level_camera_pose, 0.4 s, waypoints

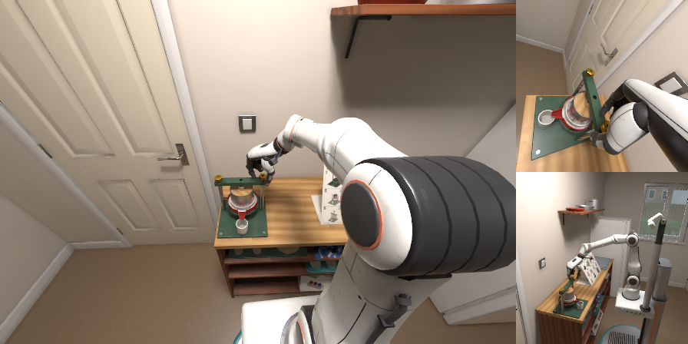R 9 521 562, 1 100 1, -79 1 61, 27, tips 21 33 176, 21 101 178, 9 62 105, -14 57 94, -30 55 85. Base. Camera 774, 0 65 76, 100 0 0
R502630390501600501421501561027t500500500i500500500m500500500r500500500l500500500 B500500500

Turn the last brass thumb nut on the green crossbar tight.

R512630395501600500421500561027i500499500
